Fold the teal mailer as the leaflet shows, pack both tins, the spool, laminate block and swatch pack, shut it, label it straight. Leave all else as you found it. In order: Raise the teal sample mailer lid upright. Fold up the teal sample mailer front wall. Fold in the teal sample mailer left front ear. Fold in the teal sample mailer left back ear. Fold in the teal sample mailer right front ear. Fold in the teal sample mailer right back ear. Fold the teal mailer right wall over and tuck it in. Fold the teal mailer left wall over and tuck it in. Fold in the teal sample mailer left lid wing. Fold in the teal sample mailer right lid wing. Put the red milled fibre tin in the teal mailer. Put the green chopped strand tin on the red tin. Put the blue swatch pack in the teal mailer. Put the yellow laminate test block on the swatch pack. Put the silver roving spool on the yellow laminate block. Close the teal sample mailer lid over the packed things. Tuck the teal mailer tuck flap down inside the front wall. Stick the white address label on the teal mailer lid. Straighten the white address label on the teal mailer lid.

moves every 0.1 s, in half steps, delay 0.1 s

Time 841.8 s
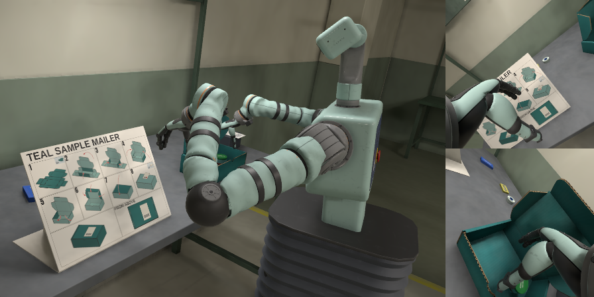C519 R519632655500600500403500524077t512494605i518584606m503584605e614597663 L480598523501599516587507451075t513505604i518417606m503417606e505595441

R513498519500502500500 B499509503
R513498519 B499508503
R513496516 B500508503
R511498515 B500507503
R508498512500502500500 B499506502
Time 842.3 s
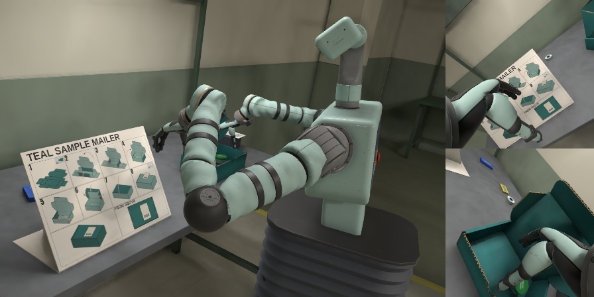C519 R519632654500600500403500524077t512494605i518584606m503584605e615595659 L478598517501599516588507453075t513505604i518417606m503417606e504595435

R508496512 B499505502
R508496509 B500504501
R508498506 B500503501
B500503501
R503498503
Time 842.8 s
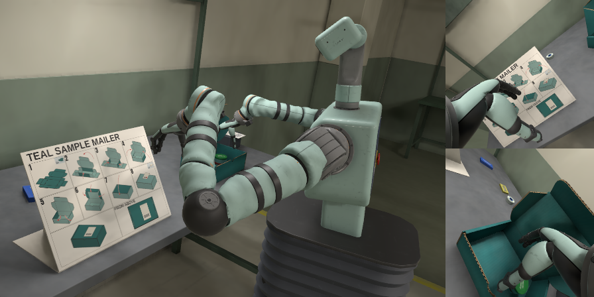C519 R519632654500600500403500524077t512494605i518584606m503584605e615594657 L478598515501599516588506453075t513505604i518417606m503417606e504595433

R505496504
R508496509
R512496510 B501501502
R513498506500502500500 B502501503
R513498503 B503502504
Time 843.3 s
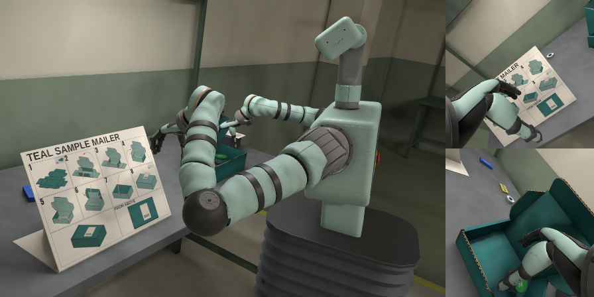C519 R520632656500600500403500524077t512494605i518584606m503584605e616593657 L477598514501599516588507453075t513505604i518417606m503417606e504595432

R516496506501502498500 B504502505
R520496507 B505503506
R526498509500504500500 B505503507
R532498509 B506504508
R536496510500504500500 B507504509
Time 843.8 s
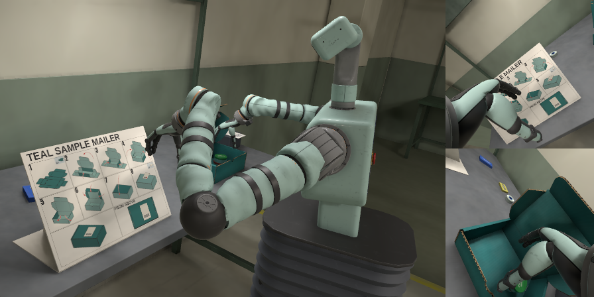C519 R519632656500600500403500524077t512494605i518584606m503584605e616590657 L474598510501599516589506456075t513505604i518417606m503417606e503595429

R537496513500504500500 B507504509
R538498514500504500500 B508505510
R545498515500504500500 B509506512
R547496516500506500500e543482492 B510506513
R548496515500506500500 B510506514
